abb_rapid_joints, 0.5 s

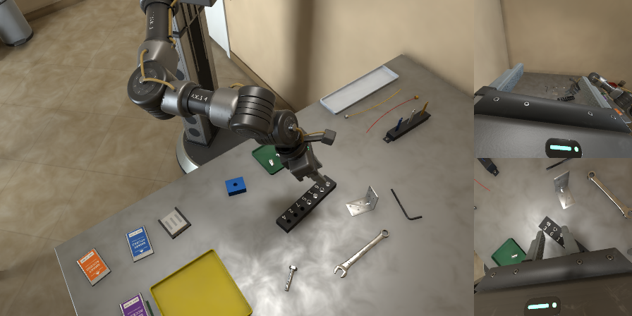R joints 39 64 -28 79 -72 -10 -118, 562 -543 107, 45 22 -87, 44 -90 0, 34. L joints 141 6 -95 136 -58 -52 5, 423 -103 547, 70 -72 -7, -72 -69 -3, 110. Torso joints 777. Camera 637 -1060 862, -30 52 -80, 92 38 -9
T_ROB_R: MoveAbsJ [39.4,64.4,-27.7,79.3,-72.5,-9.5,-118.1], vmax, fine, tool0;
T_ROB_R: g_MoveTo 33.8;
T_ROB_L: MoveAbsJ [140.8,5.7,-94.9,136.4,-57.9,-52.4,5.1], vmax, fine, tool0;
T_ROB_L: g_MoveTo 110.0;
Set_torso [777.1];

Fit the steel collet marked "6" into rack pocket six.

T_ROB_R: MoveAbsJ [44.4,70.4,-33.6,84.2,-72.9,-4.3,-112.9], vmax, fine, tool0;
T_ROB_R: g_MoveTo 109.8;
T_ROB_L: MoveAbsJ [140.8,5.7,-94.9,136.3,-57.9,-52.4,4.9], vmax, fine, tool0;
